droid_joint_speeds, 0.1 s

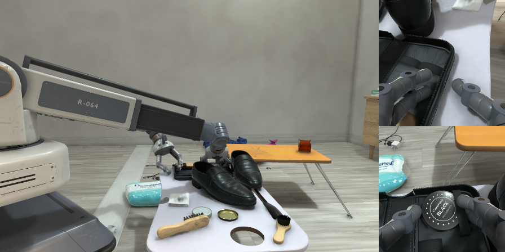R joints 15 74 207 49 -53 10, 776 -214 292, 58 47 -66, 65 -76 3, 51, tips 0 -34 146, 12 26 146, -12 41 147. L joints -9 74 237 50 -85 -33, 622 -111 282, -21 -74 -64, -88 43 -21, 24, tips 0 21 146, 12 -20 146, -12 -20 146. Torso joints 114. Camera -79 -808 608, 75 65 -14, 66 -76 0

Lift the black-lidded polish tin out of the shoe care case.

[-0.11, 0.10, -0.076, -0.43, 0.25, 0.90, 0.52, 0.000, -0.012, 0.000, 0.000, 0.033, 0.005, 0.000, 0.000, 0.000, 0.00, 0.00, 0.000, 0.00, 0.00, 0.00, 0.80, 0.000, 0.000, 0.000, 0.000, 0.000, 0.000, 0.000, 0.000, 0.000, 0.000]
